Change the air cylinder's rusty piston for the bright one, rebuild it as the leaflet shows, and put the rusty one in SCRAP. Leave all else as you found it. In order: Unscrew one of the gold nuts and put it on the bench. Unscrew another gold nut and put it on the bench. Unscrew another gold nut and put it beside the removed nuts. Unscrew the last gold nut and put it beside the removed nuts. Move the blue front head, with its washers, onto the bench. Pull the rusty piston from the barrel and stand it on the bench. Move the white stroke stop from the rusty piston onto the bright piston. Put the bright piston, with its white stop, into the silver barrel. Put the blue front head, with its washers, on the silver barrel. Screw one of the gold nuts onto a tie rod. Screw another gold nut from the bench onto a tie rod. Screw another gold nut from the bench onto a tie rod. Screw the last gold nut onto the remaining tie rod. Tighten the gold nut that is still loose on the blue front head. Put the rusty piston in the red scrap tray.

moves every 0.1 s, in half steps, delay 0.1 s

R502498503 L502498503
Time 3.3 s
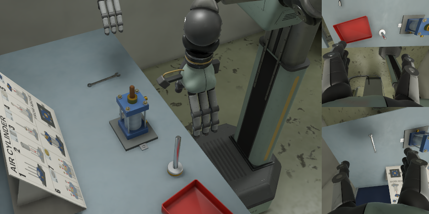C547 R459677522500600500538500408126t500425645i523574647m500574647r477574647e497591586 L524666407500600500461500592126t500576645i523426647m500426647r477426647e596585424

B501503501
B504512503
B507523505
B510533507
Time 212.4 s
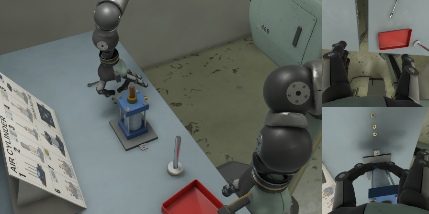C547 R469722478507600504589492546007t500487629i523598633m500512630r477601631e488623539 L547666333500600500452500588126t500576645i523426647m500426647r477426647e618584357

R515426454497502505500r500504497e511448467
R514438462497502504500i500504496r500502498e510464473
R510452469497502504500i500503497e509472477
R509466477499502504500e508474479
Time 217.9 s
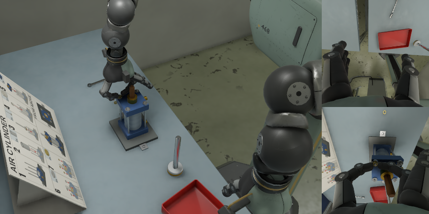C547 R473712463500600500582500557008t500486629i523601631m500512631r477601630e489616531 L548666333500600501452500588126t500576645i523426647m500426647r477426647e618584357

Rt500502500i500502498m500498500
Rt500505500m500495500
Rm500495500
Rt500505500m500494500
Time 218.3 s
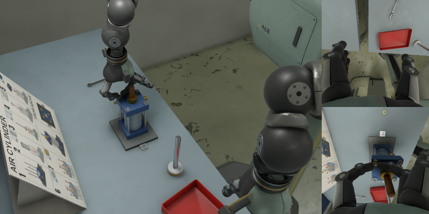C547 R473711463500600500582500557005t500488629i523600631m500510631r477603629e489616531 L548666333500600501452500588126t500576645i523426647m500426647r477426647e618584357

R502500500500492502500t500501498m500496497
R502502500500458502500t500504496i500499500m500492494r500497502e504486491
R502502502500420500500t500507494i500497503m500487491r500494505
R502500502500404500500i500494505r500494505
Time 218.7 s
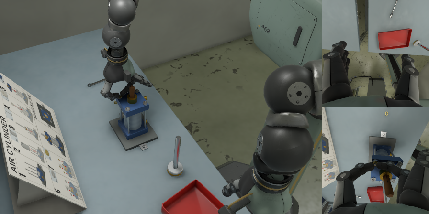C547 R473711463500600500574500568004t500488629i523599632m500510631r477602630e490615531 L548666333500600500452500588126t500576645i523426647m500426647r477426647e618584357

R502498500500400500500i500494504r500494505
R502498500500402500500i500494504r500494505
R502500500500400500500i500496503r500493505
R502500500500402500500i500494504r500493505e507480487
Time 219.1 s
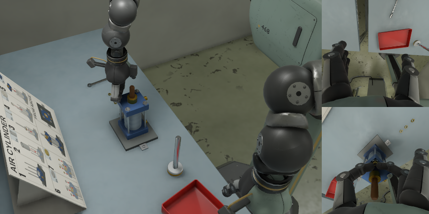C547 R473711463500600500508500600004t500488629i523591638m500510631r477595636e491611529 L548666333500600500452500588126t500576645i523426647m500426647r477426647e618584357

R502498502500410500500
R502500502500442500500i500498501r500496502e501498496
Ri500499501r500499501
Ri500499501r500499501
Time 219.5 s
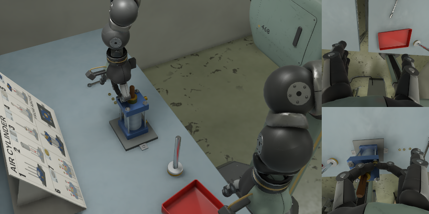C547 R473711463500600501449499586004t500488629i523586642m500510631r477587641e492608528 L548666333500600501452500588126t500576645i523426647m500426647r477426647e618584357

R502500500500500500500i500499501r500498501
Ri500502499r500500499
Rt500506496i500502499m500490494
R502500500498502500500t500502499i500501500m500496498
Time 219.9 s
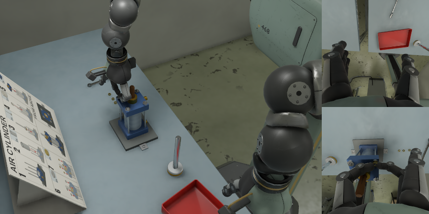C547 R473711463500600501448500585004t500488629i523587642m500510631r477584643e492608528 L548666333500600500452500588126t500576645i523426647m500426647r477426647e618584357

R502500500498512502500t500499500i500499501m500500501r500505497
R502500500500550502500m500501500
R502500502500588500500t500498500
R502500502500606498500t500498500m500501500
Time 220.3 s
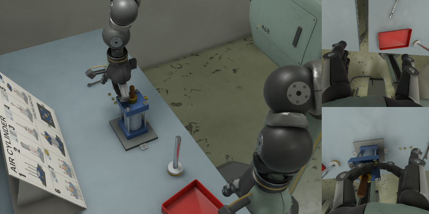C547 R473711463499600500463500593005t500488629i523586642m500511631r477585643e491609529 L548666333500600500452500588126t500576645i523426647m500426647r477426647e618584357

R502498502500610500500m500501500
R502498502500608500500m500501500r500501499e496514499
R502498502500608500500i500501499r500502499
R502498502500610500500i500509494r500505496e497510493
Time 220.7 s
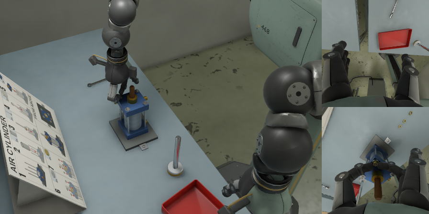C547 R473712463500600500543500590008t500486629i523586642m500512631r477586642e490614530 L548666333500600501452500588126t500576645i523426647m500426647r477426647e618584357

R502500502500604500500r500512491e499502494
R502498502500562500500i500509493r500511492
R502498502500522500500i500506495
Rr500512490
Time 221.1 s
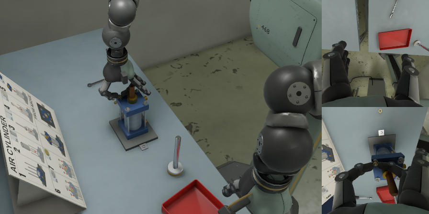C547 R473711463500600500590500543008t500486629i523594636m500512631r477591639e490615531 L548666333500600501452500588126t500576645i523426647m500426647r477426647e618584357

hold
Rt500502500i500508493m500498499
Rt500505500i500508493m500494499
hold
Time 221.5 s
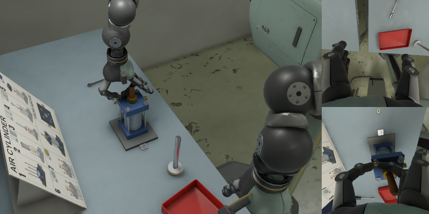C547 R473712463500600500591500541008t500487629i523595635m500512631r477598633e490615531 L548666333500600501452500588126t500576645i523426647m500426647r477426647e618584357

Rt500502500m500499500
Rt500502498i500504497m500495497r500503497
Rt500505496i500500499m500491494r500499500
R502500502500492500500t500507495i500496503m500487492r500496503
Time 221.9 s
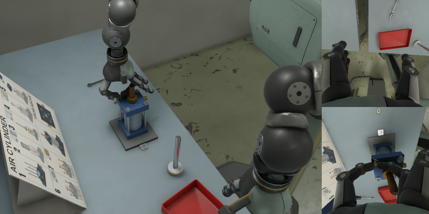C547 R473711463500600500591500541005t500488630i523599632m500511631r477599632e490615531 L548666333500600501452500588126t500576645i523426647m500426647r477426647e618584357

R502500502500454500500t500507495i500494505r500495504
R502500502500412500500t500508495i500494505r500496503
R502500502500394500500i500493505e507478487
R502500502500390500500i500494504r500498501
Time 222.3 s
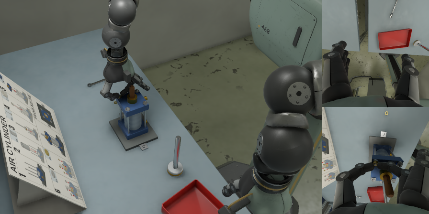C547 R473711463500600500572500569005t500488629i523595636m500511631r477591638e490614530 L548666333500600501452500588126t500576645i523426647m500426647r477426647e618584357

R502498502500390500500i500494504
R502500502500390500500i500494504
R502500502500392502500e501494494
R502498502500398502500
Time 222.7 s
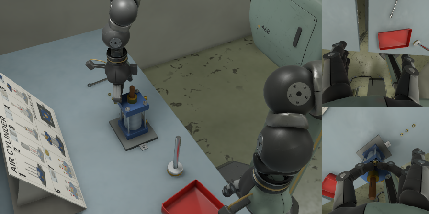C547 R473711463500600500496500600005t500488629i523587641m500511631r477586642e492609528 L548666333500600501452500588126t500576645i523426647m500426647r477426647e618585357

R502500502500436500500
hold
hold
R500500502500500500500
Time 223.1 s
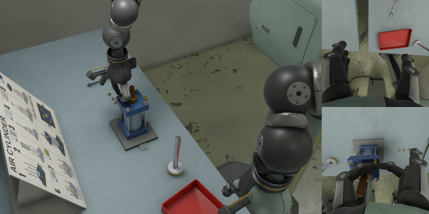C547 R473711463499600500449499586005t500488629i523585643m500511631r477585643e492607528 L548666333500600501452500588126t500576645i523426647m500426647r477426647e618584357

hold
hold
R502500502500502500500t500506496m500490494r500503498
R502500502498510500500t500502499m500496498r500501499
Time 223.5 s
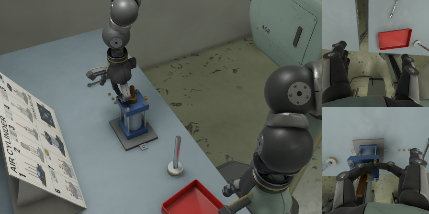C547 R473711463500600500449499586005t500488629i523585643m500511631r477585643e492607528 L548666333500600501452500588126t500576645i523426647m500426647r477426647e618584357

R502500502498544500500t500499500m500501500r500501500
R502500502500578500500
R502498502500592500500t500498500m500502500r500502499
R500498502500596500500
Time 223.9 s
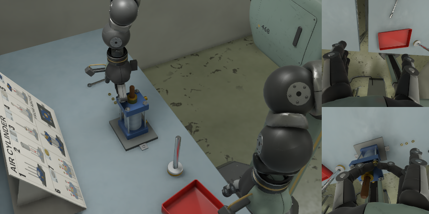C547 R473712463500600500479500598006t500488629i523585643m500511631r477584643e491610529 L548666333500600501452500588126t500576645i523426647m500426647r477426647e618584357

R502498502500594500500i500506496r500506496
R502498502500594500500i500509494r500511492
R502500502500594500500i500510493r500509494
R502500502500590500500i500510493m500499500r500513490e496514497
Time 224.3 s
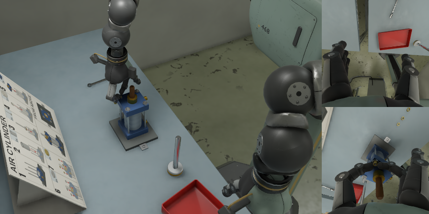C547 R473711463500600500549500587009t500486629i523589640m500513631r477588640e490614531 L548666333500600501452500588126t500576645i523426647m500426647r477426647e618584357

R502498502500556500500i500509493r500509493
Ri500507494r500507494
hold
Ri500502498r500503497
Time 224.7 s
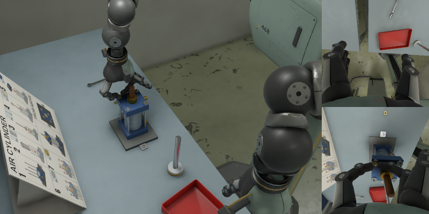C547 R473711463500600500581500559008t500486629i523600631m500512631r477600632e489616531 L548666333500600501452500588126t500576645i523426647m500426647r477426647e618584357

Rt500502500m500498500
Rt500505500m500494500
hold
Rt500505500m500499500
Rt500502498m500496497
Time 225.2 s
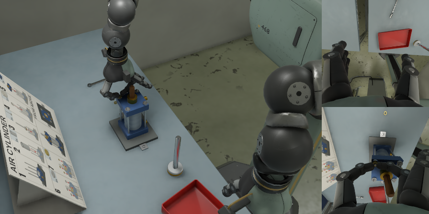C547 R473711463500600500581500559004t500488630i523600632m500510632r477600632e489616531 L548666333500600501452500588126t500576645i523426647m500426647r477426647e618584357

Rt500504496i500500499m500491494r500500499
Rt500506494i500497503m500486491r500497503
Ri500494505r500494504
R502500500500494500500t500508495i500494504r500494504
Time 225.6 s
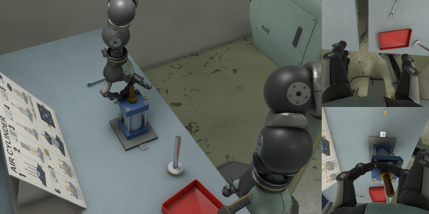C547 R473711463500600500581500559004t500488629i523597634m500510631r477597635e489616531 L548666333500600501452500588126t500576645i523426647m500426647r477426647e618584357

R502500500500460500500i500494504r500494504
R502500500500422500500i500495503r500493504
R502500500500404500500i500493504r500493504
R502500500500402500500i500493504r500493504e506478489
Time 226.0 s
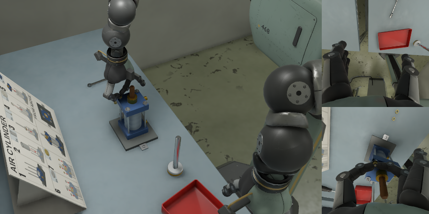C547 R473711463500600500552500586004t500488629i523590639m500510631r477588640e490615531 L548666333500600500452500588126t500576645i523426647m500426647r477426647e618584357

R502500500500402500500i500493504r500493504
R502500500500404500500i500494503r500493503
R502500502500402500500
R502500502500408500500
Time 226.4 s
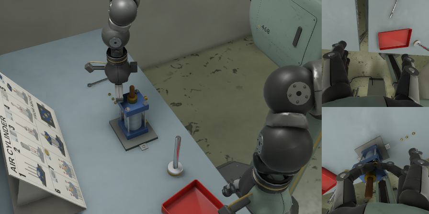C547 R473711463500600500480500598004t500488629i523581644m500510631r477580644e491610529 L548666333500600501452500588126t500576645i523426647m500426647r477426647e618584357

R502500502500442500500i500497501r500499501
hold
hold
hold
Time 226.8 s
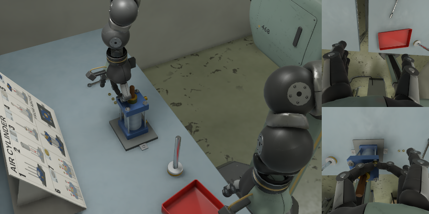C547 R473711463500600501448499585004t500488629i523578645m500510631r477578645e492608528 L548666333500600501452500588126t500576645i523426647m500426647r477426647e618584357

R504500501498502500500t500504497m500493496
R504500501498512500500t500501500m500499500
R504500501500550500500t500499500m500501500
R504500503500588500500e494516499
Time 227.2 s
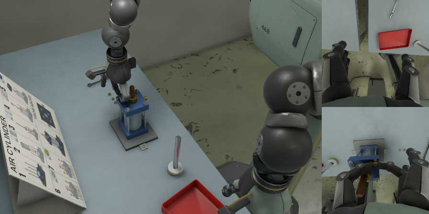C547 R473711463500600500455500589004t500489629i523578645m500510631r477578645e491609529 L548666333500600500452500588126t500576645i523426647m500426647r477426647e618584357

R502500502500608500500t500498500m500501500
R502498502500610500500t500498500m500502500
R502498502500608500500t500498500
R500500502500610500500i500505498r500505497
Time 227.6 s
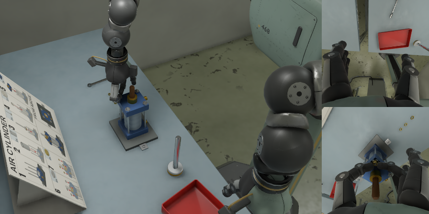C547 R473711463500600500533500594007t500487629i523578645m500512631r477578645e490613530 L548666333500600501452500588126t500576645i523426647m500426647r477426647e618584357

R500500502500608498500i500515492r500514492e497512495
R502498502500602498500i500517490r500516490e502494490
R502496500500564500500i500514491m500499500r500513491
R504498501500520500500i500511492r500511493
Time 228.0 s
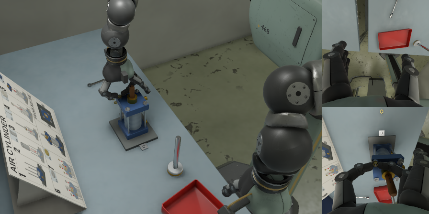C547 R473711463500600500589500545009t500486629i523592637m500513631r477591638e490615531 L548666333500600501452500588126t500576645i523426647m500426647r477426647e618584357

Ri500508494
R499500504500500500500r500505496
Rt500502500i500502498m500498500r500504497
R502498502t500505500m500494500
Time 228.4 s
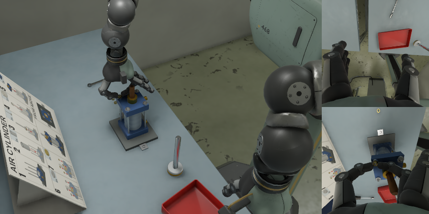C547 R473711463500600500591500542008t500486629i523601630m500512631r477600631e490615531 L548666333500600501452500588126t500576645i523426647m500426647r477426647e618584357

Ri500501499m500499499
Rt500505500m500500499
Rt500502497i500502498m500494496r500498501
Rt500504496i500499501m500489494r500496504
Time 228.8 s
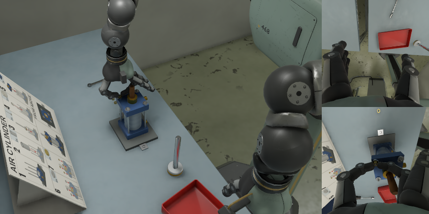C547 R473711463500600500591500542005t500489630i523600631m500512631r477603629e490615531 L548666333500600501452500588126t500576645i523426647m500426647r477426647e618584357

R504500503500492500500t500506494i500495504m500485491r500494505
R502500502500454502500i500493505m500486492r500494505
R502500502500412502500t500508495i500493505r500494505e504484489
R502500502500394500500i500493505m500487493r500494505
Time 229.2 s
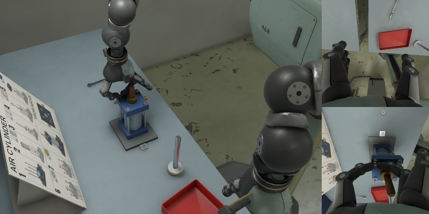C547 R473711463500600500578500562005t500488629i523594636m500510631r477596634e490614531 L548666333500600500452500588126t500576645i523426647m500426647r477426647e618584357

R502500500500390500500i500493504r500493505
R502500500500390500500i500493504e507478487
R502500500498390500500i500494503
R502500500498390500500i500493503r500496502e503492495
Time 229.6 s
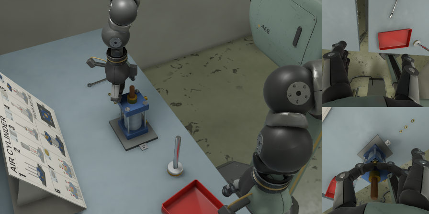C547 R473711463500600500506500600005t500488629i523586641m500511631r477589640e491609529 L548666333500600500452500588126t500576645i523426647m500426647r477426647e618584357

R502500500500398500500
R502500500500438502500i500494503r500496502
R502500500500478502500r500495503
hold
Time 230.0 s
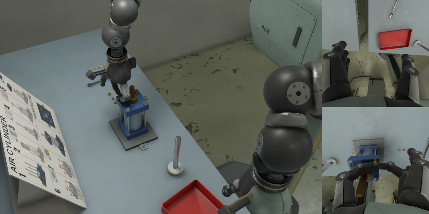C547 R473711463500600500449500586005t500488629i523579644m500511631r477585642e492607528 L548666333500600501452500588126t500576645i523426647m500426647r477426647e618584357

hold
R502500500500504500500t500506496m500490495
R502500502500512500500t500502499m500496499r500501499
R502500502500546500500t500499500i500501500m500501500
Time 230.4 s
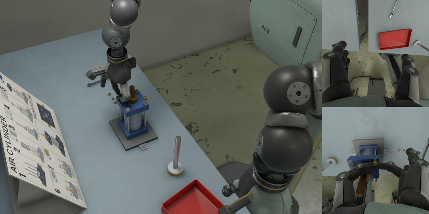C547 R473711463500600500450500587005t500488629i523577645m500511631r477581644e492607528 L548666333500600500452500588126t500576645i523426647m500426647r477426647e618584357

R502500500500584500500
R502500502500600500500t500498500
R502500502500602500500m500501500
R502500502500602500500i500504498m500501500r500504498
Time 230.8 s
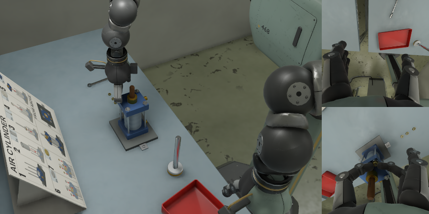C547 R473711463500600500509500600007t500487629i523578645m500512631r477583643e491610529 L548666333500600501452500588126t500576645i523426647m500426647r477426647e618584357

R502498502500600500500i500508496r500507496
R502498502500600500500i500507496
R502498502500594500500i500511493r500510493e498506498
R502500502500558500500i500512492r500511492
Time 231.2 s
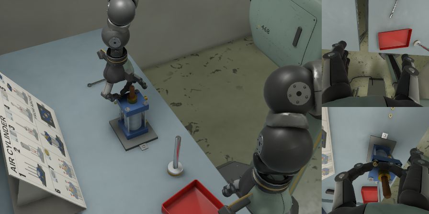C547 R473712463500600500576500565009t500486629i523585642m500512631r477589640e489616531 L548666333500600501452500588126t500576645i523426647m500426647r477426647e618584357

Ri500513491r500511492
Ri500510492r500507494
R502498502500500500500i500506495r500504497
Ri500504497r500502498
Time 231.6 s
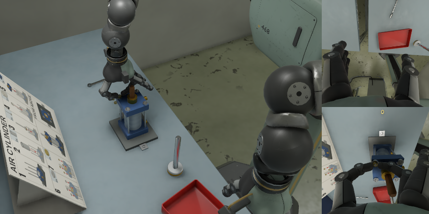C547 R473712463500600500586500552009t500486629i523599632m500512631r477600631e490615531 L548666333500600501452500588126t500576645i523426647m500426647r477426647e618584357

Rt500502500m500498500
Rt500505500i500501499m500494500
Rr500502498
Rt500505500m500499500
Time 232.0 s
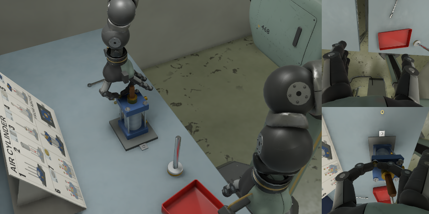C547 R473711463500600500586500551005t500488629i523602630m500511632r477599632e490615531 L548666333500600501452500588126t500576645i523426647m500426647r477426647e618584357

Rt500501498m500496497r500503497
Rt500503497i500496503m500493495r500501499
R502502502500492500500t500502497i500494505r500499500
R502500502500456500500t500503498r500499501
R502500502500418500500t500504498i500495504m500492497
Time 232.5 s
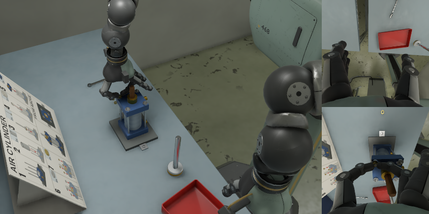C547 R473711463500600500585500553004t500488629i523599632m500510631r477597634e490615531 L548666333500600501452500588126t500576645i523426647m500426647r477426647e618584357

R502500500500400500500t500505497i500494504m500492496r500500499e506478491
R502500500500398502500i500493505m500491496r500499501
R502500500500398500500t500506497i500494504m500490495r500497502
R502500502500398500500t500506496i500494504r500494504
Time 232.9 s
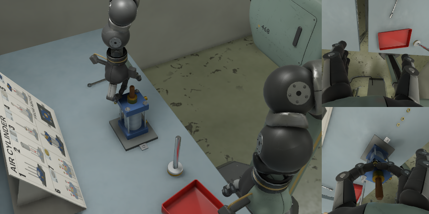C547 R473711463500600500530500595004t500488629i523592637m500510631r477596635e491611529 L548666333500600500452500588126t500576645i523426647m500426647r477426647e618584357

R502500502498396500500t500507496i500494504m500489494r500496503
R502500502498404500500i500494503m500488494e501498496
R502500502500440500500t500508495i500495503m500487493r500502499
Ri500495502
